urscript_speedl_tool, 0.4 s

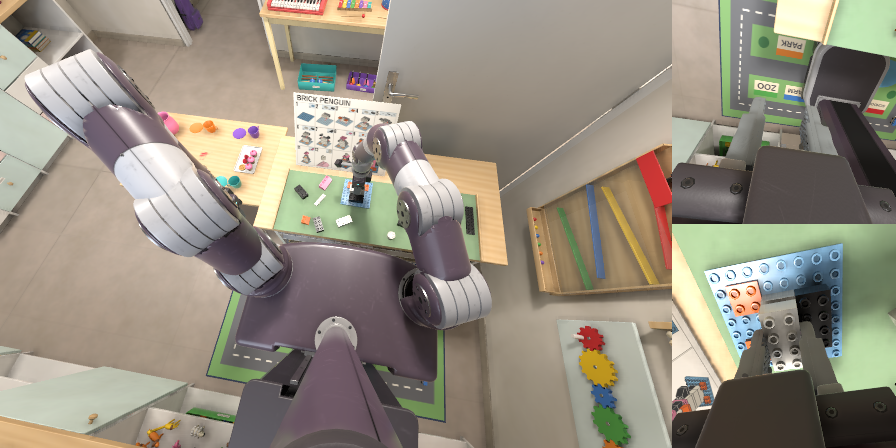R 92 837 488, 0 100 0, -17 0 -99, 30. L -334 687 293, 0 100 0, 99 0 -17, 36. Base. Camera 896, 0 93 36, 100 0 0

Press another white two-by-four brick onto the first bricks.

speedl(in_tool([0.004, -0.004, -0.001, 0.00, 0.00, 0.00]), a=5) # right
rq_move(255) # right
speedl(in_tool([0.000, 0.000, 0.000, 0.00, 0.00, 0.00]), a=5) # left
rq_move(158) # left
set_base([0.000, 0.000, 0.000])
